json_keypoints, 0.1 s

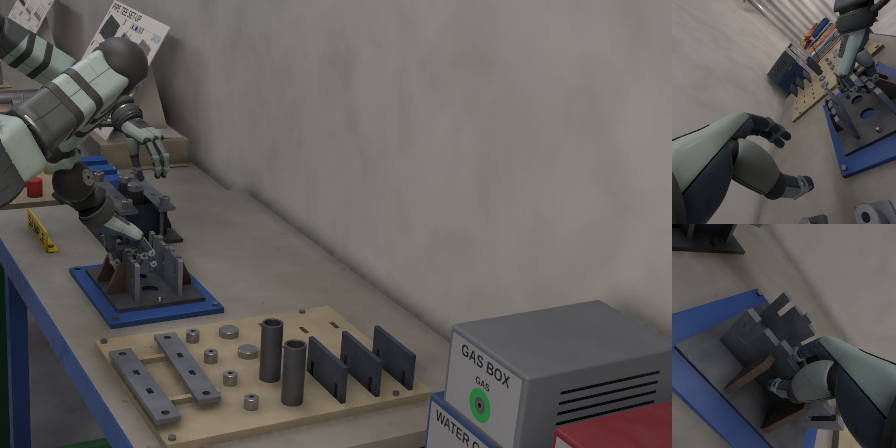R 404 27 906, -2 2 -100, 100 -9 -2, 3, tips 13 35 104, 18 51 104, 3 50 102, -10 90 102. L 546 195 1020, 7 -34 -94, -19 92 -34, 50, tips 13 -8 104, 20 -70 105, 5 -71 106, -8 -34 55. Base. Camera -395 -1638 1645, 58 75 -33, 80 -59 7
{"right": {"points": [406.4, 25.2, 1025.7, 392.4, 28.4, 906.0, 415.1, 26.4, 905.5], "thumb": [13.2, 35.3, 104.4], "index": [18.0, 51.0, 104.0], "middle": [2.8, 50.4, 102.1], "ring": [-10.1, 90.1, 102.4]}, "left": {"points": [537.3, 235.3, 1132.2, 538.9, 226.8, 1007.5, 552.2, 162.7, 1031.6], "thumb": [12.7, -8.2, 104.4], "index": [19.9, -70.5, 105.3], "middle": [5.1, -70.7, 105.5], "ring": [-8.4, -33.7, 55.4]}, "base": [0.0, 0.0, 0.000]}

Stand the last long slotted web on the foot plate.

{"right": {"points": [405.6, 25.5, 1026.2, 392.5, 28.6, 906.5, 413.6, 26.7, 906.0], "thumb": [13.7, 34.6, 104.5], "ring": [-10.0, 90.0, 102.4]}, "left": {"points": [537.2, 235.4, 1132.3, 538.7, 226.9, 1007.6, 552.1, 162.7, 1031.7], "thumb": [12.8, -8.0, 104.4], "index": [19.9, -70.8, 105.3], "middle": [5.1, -70.9, 105.5], "ring": [-8.4, -33.5, 54.7]}}
